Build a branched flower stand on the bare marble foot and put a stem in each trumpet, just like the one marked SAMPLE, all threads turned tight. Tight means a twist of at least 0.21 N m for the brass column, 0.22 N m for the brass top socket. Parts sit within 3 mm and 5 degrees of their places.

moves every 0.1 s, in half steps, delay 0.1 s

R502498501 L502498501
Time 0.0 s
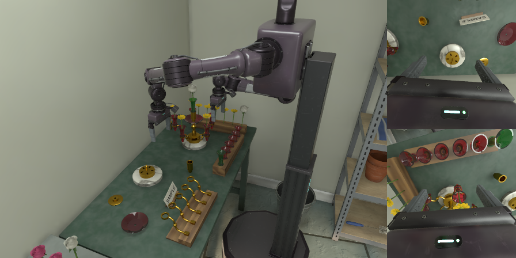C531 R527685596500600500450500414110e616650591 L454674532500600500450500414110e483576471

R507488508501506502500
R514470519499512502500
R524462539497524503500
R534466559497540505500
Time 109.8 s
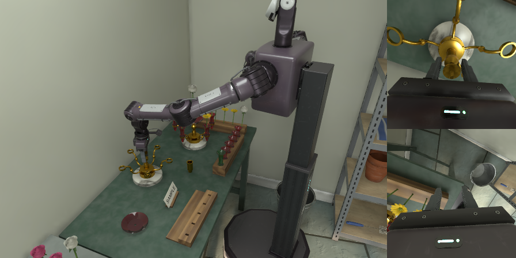C531 R584702682500600500600500508044e648599662 L428716543500600499509500400044e484628499

hold
L503498497500500500484
L503498497
hold
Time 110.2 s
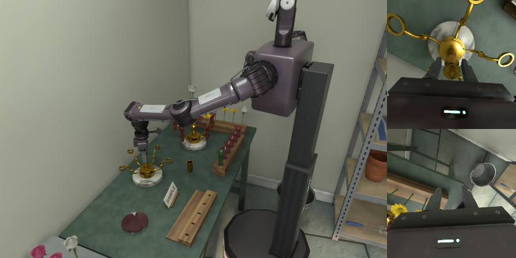C531 R584702682500600500600500508044e648599662 L428716543500600499513499401044e484628499

hold
hold
hold
L503498497500508500500
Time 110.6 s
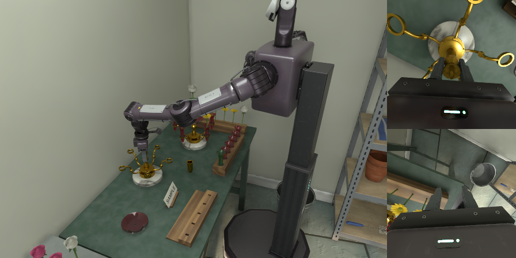C531 R584702682500600500600500508044e648599662 L428716543500600500512500401032e484628499

L503498497500546500500
L501498497500588500500
L501498497500606500500
L501498497500608500500
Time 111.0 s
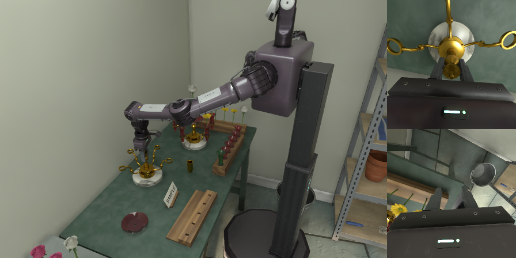C531 R584702682500600500600500508044e648599662 L428716543500600500457500409032e484627498

L501498497500608500500
L501498497500608500500
L501498497500608500500
L501498497500608500500
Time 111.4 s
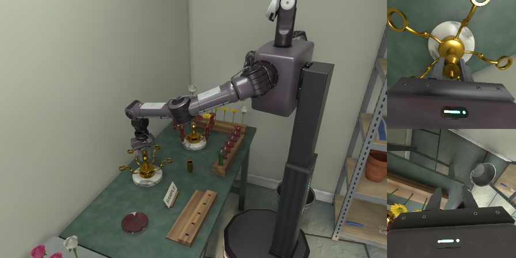C531 R584702682500600500600500508044e648599662 L428716543500600500404500471032e483624498

L501498497500608500500
L501498497500608500500e493480511
L501498497500608500500
L501498497500608500500
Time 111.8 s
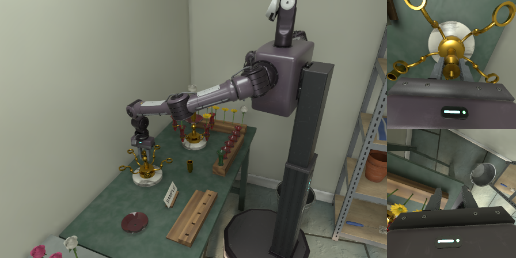C531 R584702682500600500600500508044e648599662 L429716543500600500409500542032e482621498

L501498497500608500500
L501498497500608500500
L501498497500608500500
L501498497500608500500
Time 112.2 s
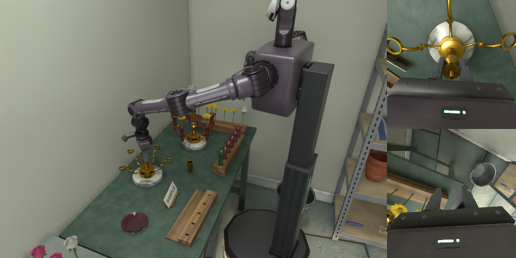C531 R584702682500600500600500508044e648599662 L429716543500600500480500598032e481617499

L501498497500608500500
L501498497500608500500
L501498497500608500500
L501498497500608500500
